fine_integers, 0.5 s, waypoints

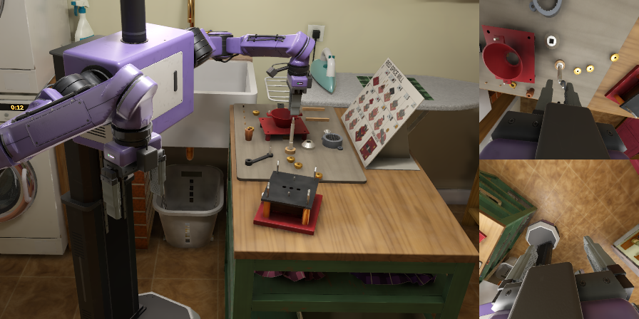R 351 -414 309, 0 0 -100, -21 -98 0, 94. L 334 449 171, 0 0 -100, 53 -85 0, 26. Base. Camera 873 -1079 851, -38 79 -48, 89 45 4
35124,-41354,30917,31247,-3249,29,9400,33445,44881,17068,-30188,-8580,29,2606,0,0,0

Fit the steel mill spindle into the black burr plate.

35163,-41357,30899,31248,-3252,27,9400,33590,44928,13106,-30340,-8181,-37,2606,0,0,-4
